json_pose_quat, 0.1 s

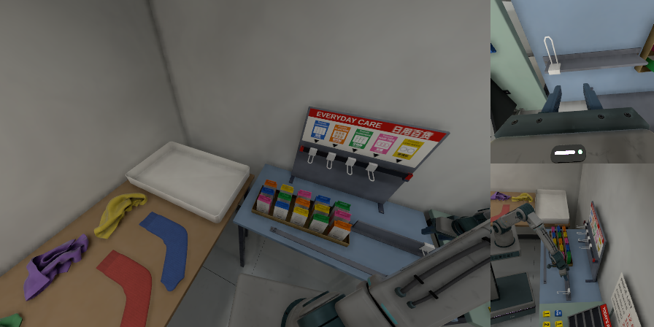R 441 -478 173, 32 -8 -94, 24 97 0, 42. Base. Camera 5 166 817, 72 14 -68, 20 -98 0
{"arm": {"position": [0.441, -0.478, 0.173], "rotation": [0.168, 0.120, 0.978, -0.020], "gripper": 0.042}, "base": [0.000, 0.000, 0.000]}

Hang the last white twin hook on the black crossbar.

{"arm": {"position": [0.422, -0.510, 0.141], "rotation": [0.173, 0.124, 0.977, -0.023]}}
